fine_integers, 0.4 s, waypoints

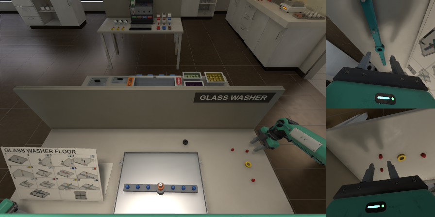R 552 -531 71, 0 34 -94, -100 -1 0, 39. L 185 600 67, -20 -46 -87, 91 -41 0, 58. Base. Head 0 48. Camera 133 1 866, 67 0 -75, 0 -100 0
55226,-53120,7077,-20410,20303,3546,3905,18536,59980,6661,23392,15166,-6226,5819,0,0,0,13,8383

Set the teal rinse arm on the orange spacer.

55226,-53119,7074,-20402,20295,3562,3905,17692,58764,3991,23257,15323,-6220,5819,-1,4,1,16,8391
